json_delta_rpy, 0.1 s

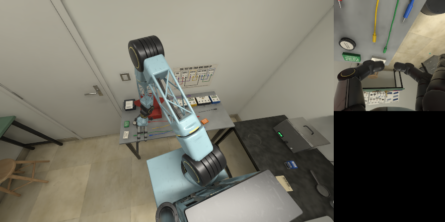R 537 269 107, -11 46 -88, -99 -7 9, 22, tips 0 -24 158, 30 125 157, 0 21 160, -30 125 157. Camera 10 179 1025, 56 -20 -80, -34 -94 0

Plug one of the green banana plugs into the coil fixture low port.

{"arm": {"position": {"x": -1.0, "y": 8.9, "z": -11.8}, "rotation": {"roll": 1.0, "pitch": 0.4, "yaw": -1.8}}}
